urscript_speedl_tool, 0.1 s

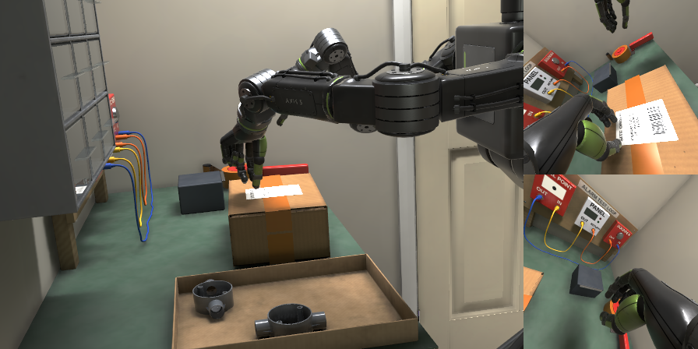R 6 233 1469, -24 97 8, -92 -25 29, 24, tips 15 27 124, 21 66 126, 4 66 125, -13 66 121, -28 69 109. L -45 307 1190, -3 100 7, 40 7 -91, 27, tips 13 -25 125, 24 -67 125, 6 -67 125, -10 -40 66, -21 -39 59. Base. Camera 450, -2 24 97, 100 8 0

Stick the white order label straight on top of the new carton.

speedl(in_tool([-0.001, -0.003, -0.002, 0.00, 0.00, 0.00]), a=5) # right
rq_move(191) # right
set_thumb([0.000, 0.000, 0.000]) # right
set_index([0.000, 0.000, 0.000]) # right
set_middle([0.000, 0.000, 0.000]) # right
set_ring([0.000, 0.000, 0.000]) # right
set_little([0.000, 0.000, 0.000]) # right
speedl(in_tool([-0.056, 0.176, -0.076, 0.13, -0.08, -0.41]), a=5) # left
rq_move(183) # left
set_thumb([0.000, 0.000, 0.000]) # left
set_index([0.000, 0.000, 0.000]) # left
set_middle([0.000, 0.000, 0.000]) # left
set_ring([0.000, 0.000, 0.000]) # left
set_little([0.000, 0.000, 0.000]) # left
set_base([0.000, 0.000, 0.00])
